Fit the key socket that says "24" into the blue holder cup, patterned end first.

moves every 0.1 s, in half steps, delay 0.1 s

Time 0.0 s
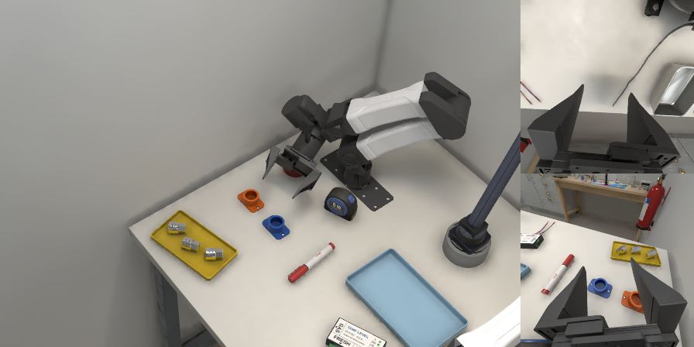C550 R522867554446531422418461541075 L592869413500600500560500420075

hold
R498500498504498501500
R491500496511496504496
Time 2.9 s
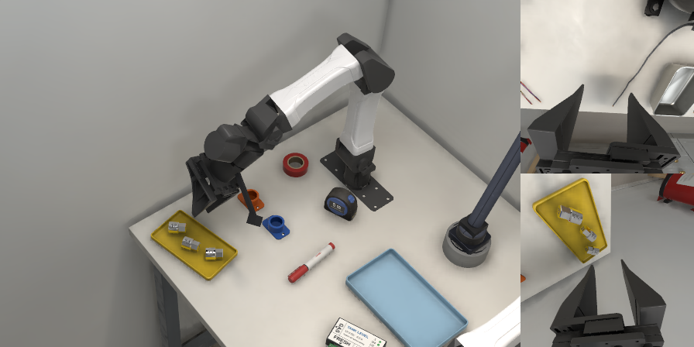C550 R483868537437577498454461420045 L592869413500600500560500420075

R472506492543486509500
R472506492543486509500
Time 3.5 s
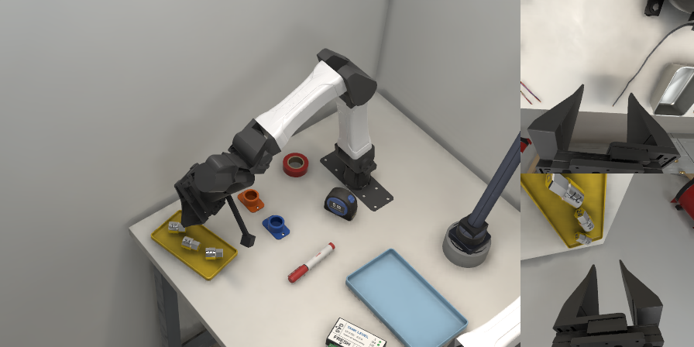C550 R474868533428568515466485407040 L592869413500600500560500420075

R506508507511498495500
hold
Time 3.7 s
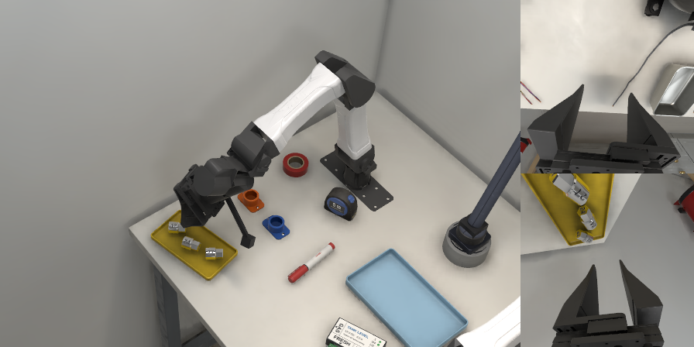C550 R474868533427567517466487407040 L592869413500600500560500420075

hold
hold
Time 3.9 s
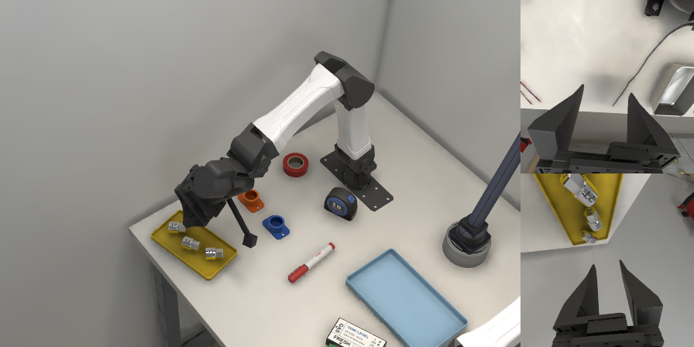C550 R474869533428567517466487407040 L592869413500600500560500420075

hold
hold
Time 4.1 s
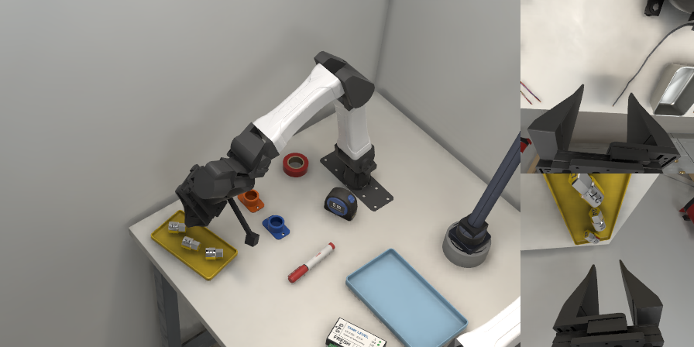C550 R474869533428567517466487407040 L592869413500600500560500420075

R508506506
R506514501503496497500
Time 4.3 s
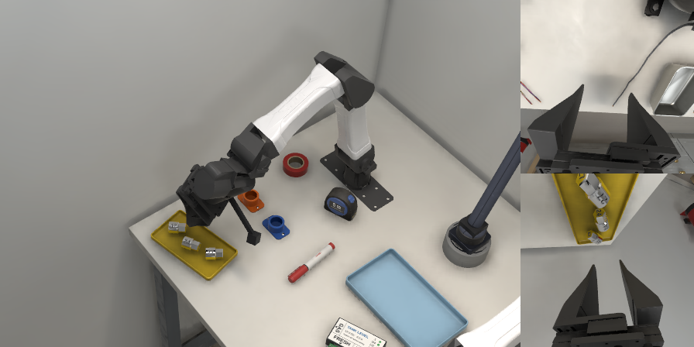C550 R474869533428567518466488407040 L592869413500600500560500420075

R507524496500494500500
R507526494498494500500
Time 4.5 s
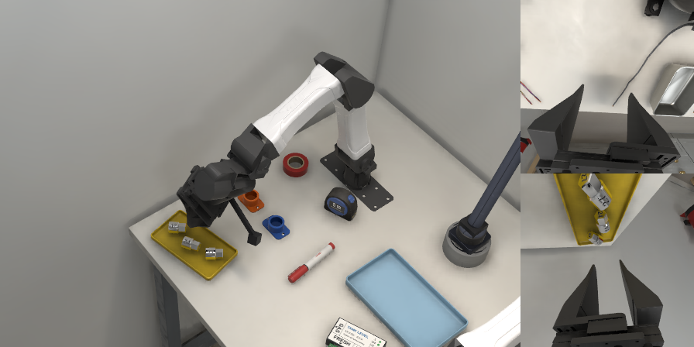C550 R475870533428567517466488407040 L592869413500600500560500420075

R505520493496496501500
R501512496
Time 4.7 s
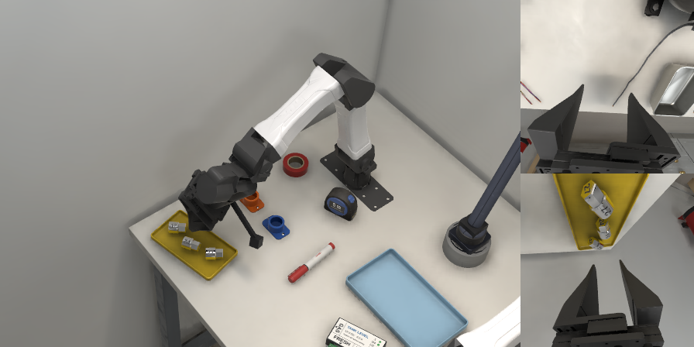C550 R475873532428567515468487406040 L592869413500600500560500420075

hold
hold
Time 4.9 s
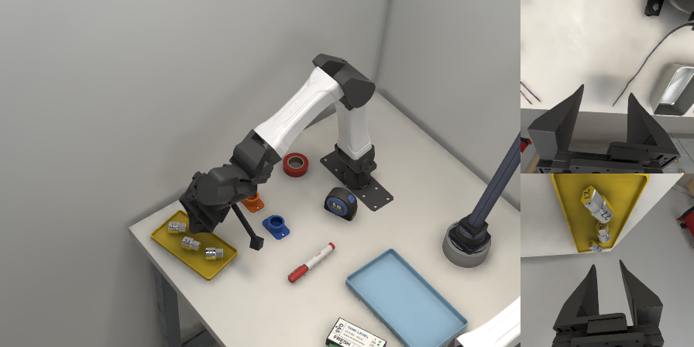C550 R475874532428568515468486406040 L592869413500600500560500420075

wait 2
R501520494498500500500
R502542491497500503500
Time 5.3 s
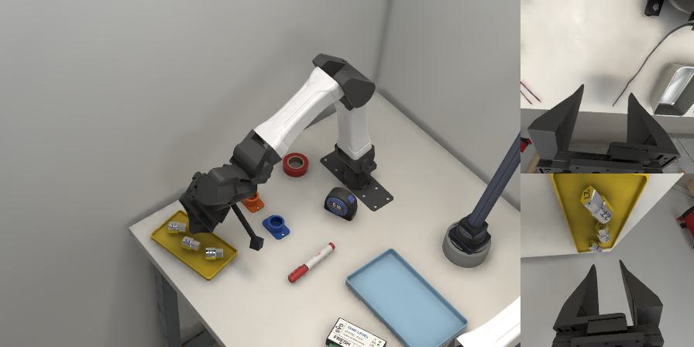C550 R475874532428567515468486406040 L592869413500600500560500420075

R502560489497500503500
R500566492495502503500
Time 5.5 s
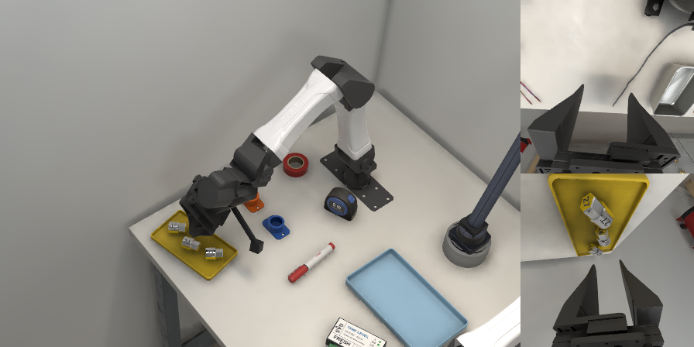C550 R475877531427567514468485406040 L592869413500600500560500420075

R499560494
R499548496496502501500
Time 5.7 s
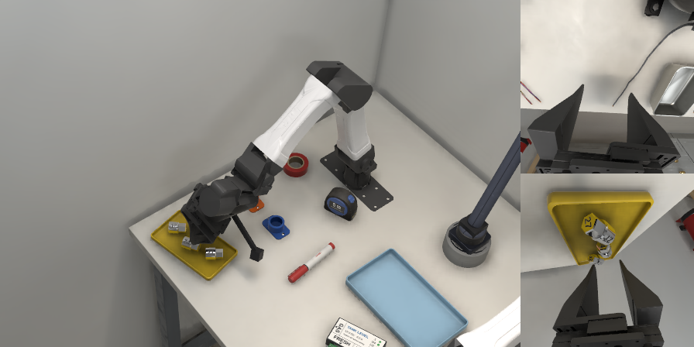C550 R475884530427567513468483407040 L592869413500600500560500420075

R500530498
R502518498
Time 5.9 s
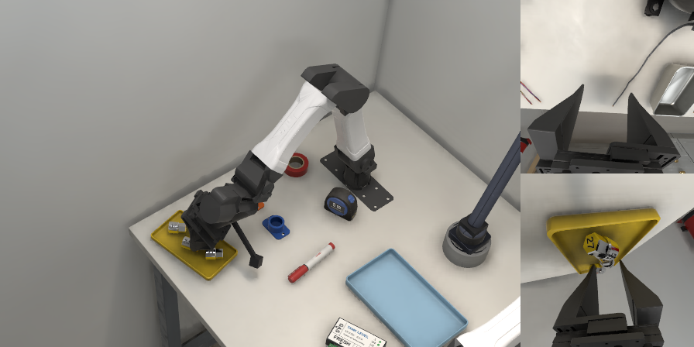C550 R475888530426567513467482407040 L592869413500600500560500420075

hold
hold
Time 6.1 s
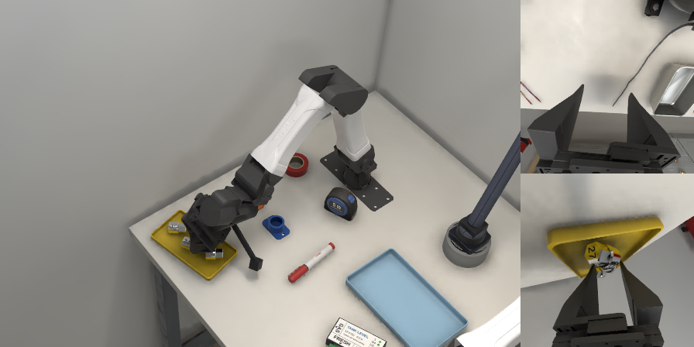C550 R475890530426567513467482407040 L592869413500600500560500420075

R500502500
R500502500498500500460
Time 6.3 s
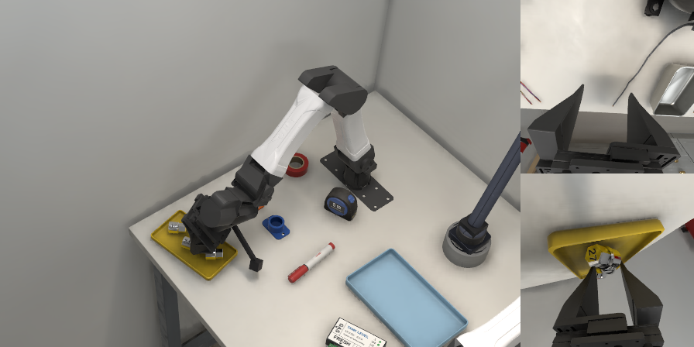C550 R475890530427567513467482407040 L592869413500600500560500420075

hold
hold
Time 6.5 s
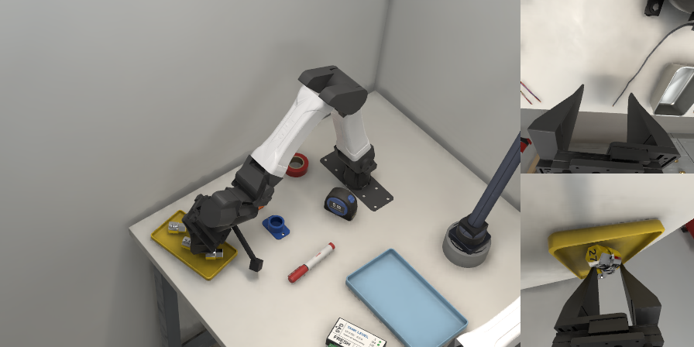C550 R475891530426567513467482407027 L592869413500600500560500420075

hold
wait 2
R502492500495504497500
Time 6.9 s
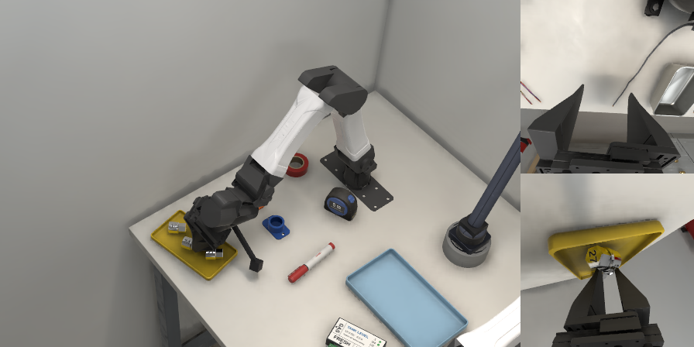C550 R475891530426567513467481407021 L592869413500600500560500420075

R504482499488508492500
R508468500479514488500
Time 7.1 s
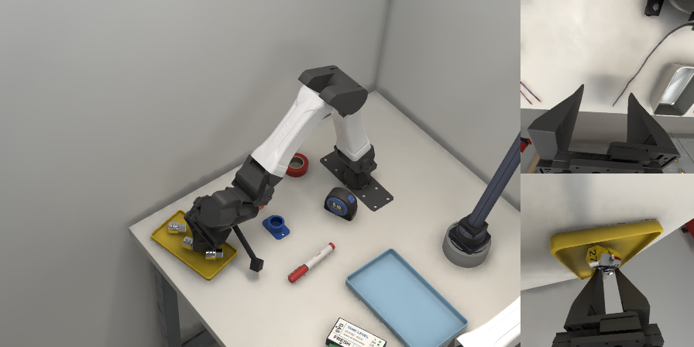C550 R476890530428568513466481408021 L592869413500600500560500420075

R509458502472518486500
R513456505467522483500
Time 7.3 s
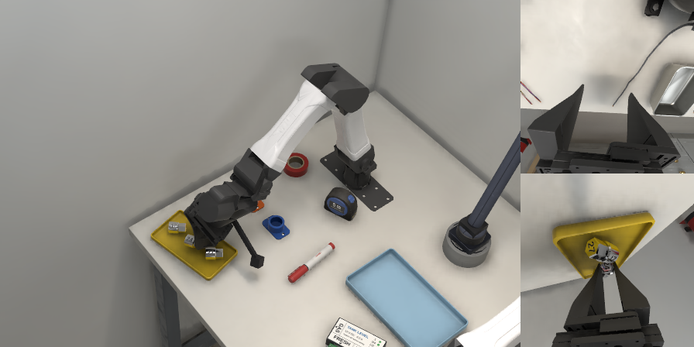C550 R477887530432572511461476411021 L592869413500600500560500420075

R518458508467522483500
R525462511467522483500
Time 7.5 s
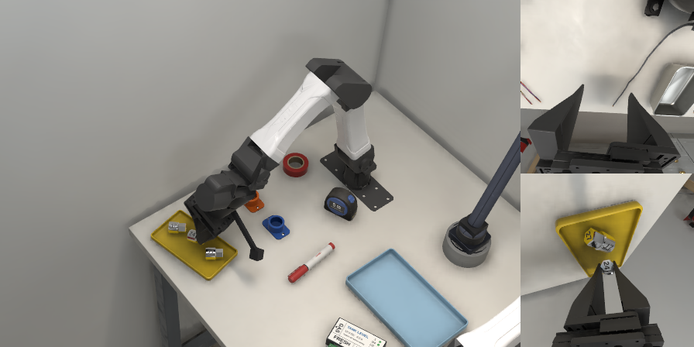C550 R479884531437577508453470417021 L592869413500600500560500420075

R527466512467522483500
R532470513467522483500
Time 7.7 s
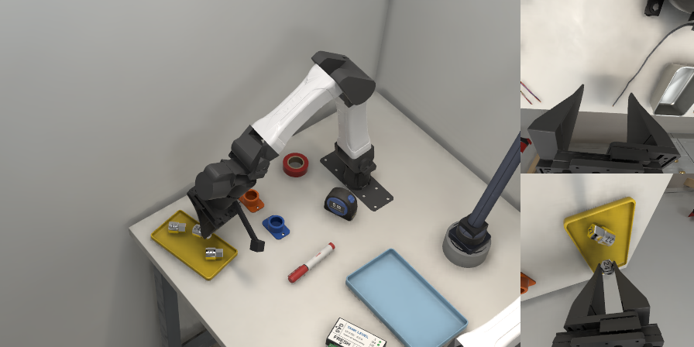C550 R481881532443582504446465424021 L592869413500600500560500420075

R534474515467522483500
R538478516467520483500
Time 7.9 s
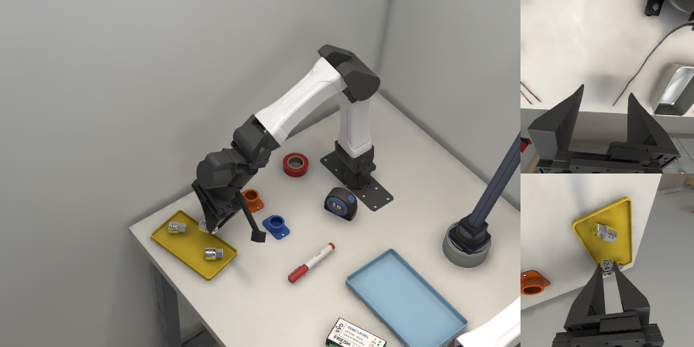C550 R485878534448585499438462432021 L592869413500600500560500420075

R541480517467520483500
R543484519467522483500
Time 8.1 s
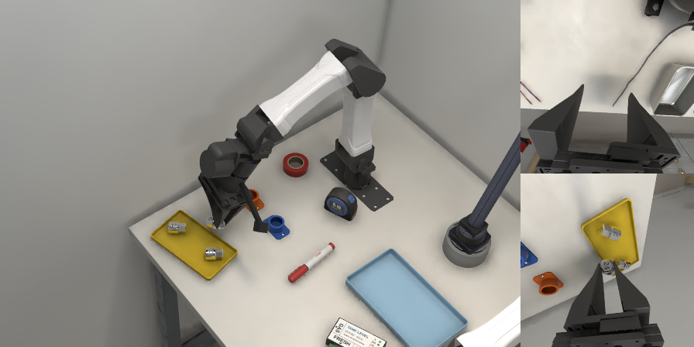C550 R489876535453588493431459440021 L592869413500600500560500420075

R544488521467522483500
R544490521467522483500
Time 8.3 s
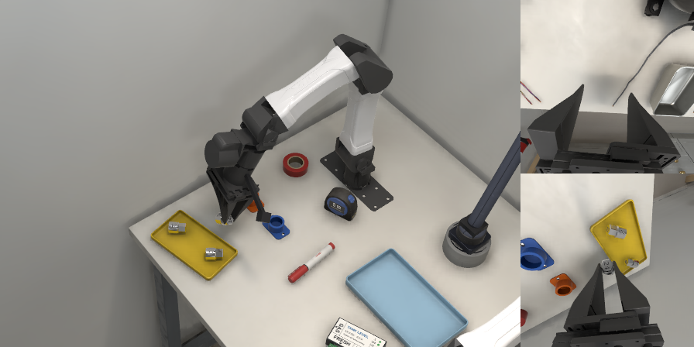C550 R493875538458590487425458449021 L592869413500600500560500420075

R546490520467522481500
R545494518467522481500
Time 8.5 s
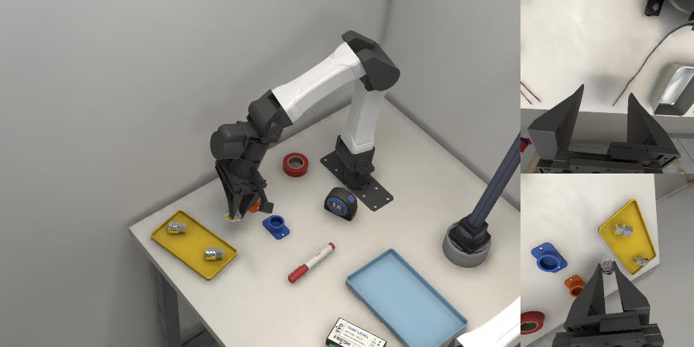C550 R498875540463591481419458459021 L592869413500600500560500420075

R545496518467520483500
R545498516465520483500
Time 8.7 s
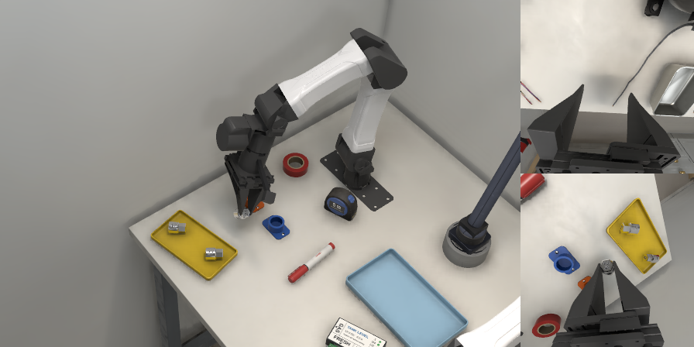C550 R502874542468591474414461468021 L592869413500600500560500420075

R543498517465520483500
R540500515465522483500
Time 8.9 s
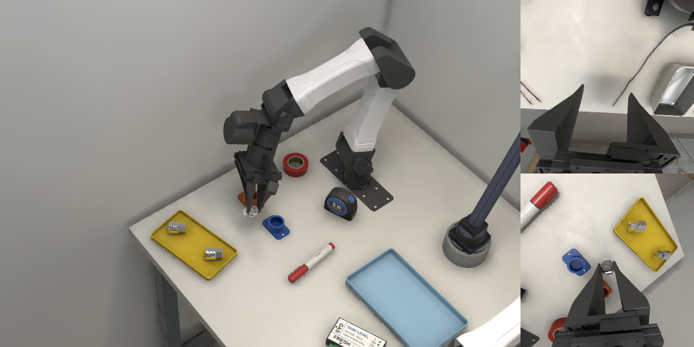C550 R507875544472590467410463478021 L592869413500600500560500420075

R538502514467522483500
R536504512467522483500
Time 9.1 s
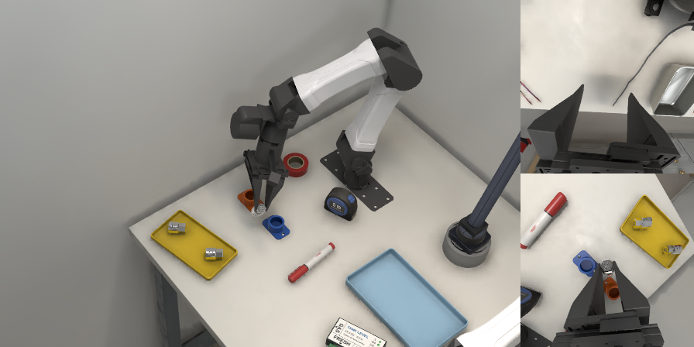C550 R511875546475588460406467488021 L592869413500600500560500420075

R531504511465522483500
R527506510465522483500
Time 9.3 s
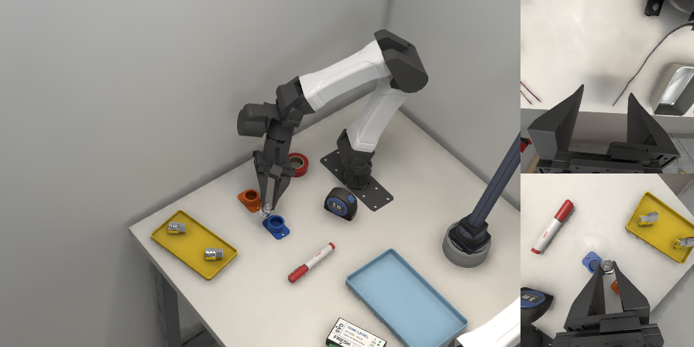C550 R515876548477585453404473497021 L592869413500600500560500420075

R520504508465520483500
R511502504471518488500
